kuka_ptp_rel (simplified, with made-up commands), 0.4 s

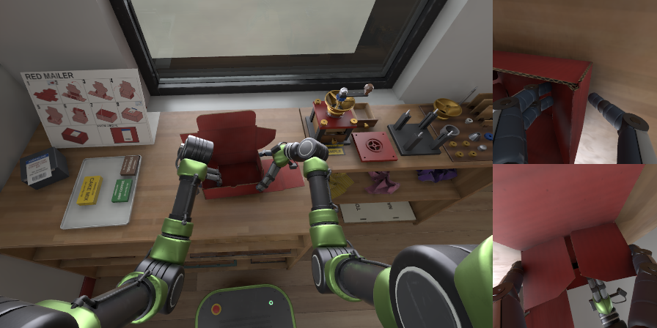R joints 5 9 87 41 -65 -168, 562 -97 42, -11 75 -65, -98 4 21, 126, tips 0 -82 141, 12 80 143, -12 88 137. L joints -17 11 96 -25 -108 -78, 530 92 40, 10 -28 -95, 0 96 -28, 52, tips 0 29 145, 12 -41 146, -12 -39 146. Torso joints 627. Base. Camera 102 -8 819, 54 -6 -84, -10 -99 0

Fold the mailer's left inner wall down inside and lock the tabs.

R: PTP_REL {A1 -0.02, A2 -0.06, A3 0.11, A4 -0.03, A5 -0.01, A6 0.04}
L: PTP_REL {A1 -2.23, A2 2.02, A3 -5.23, A4 -4.58, A5 -1.19, A6 1.05}
L: GRIP(31.1)
L: SET_thumb({thumb_x 0.0, thumb_y -3.0, thumb_z 0.1})
L: SET_index({index_x 0.0, index_y 3.0, index_z 0.0})
L: SET_middle({middle_x 0.0, middle_y 3.0, middle_z 0.0})
